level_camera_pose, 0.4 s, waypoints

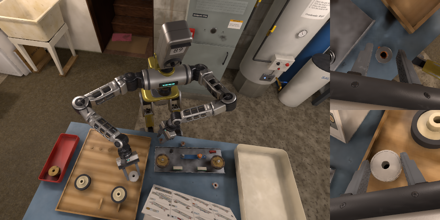R -121 971 214, 29 70 -65, -91 0 -41, 53. L 26 985 436, -38 90 -20, -46 0 89, 42. Base. Camera 1014, 4 83 55, 100 -5 0
R470743304529570435409500459053 L507746359462590480454500589042 B500500500

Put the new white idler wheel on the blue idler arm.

R473728305532571437411500455042 L514733355464590477447500585042
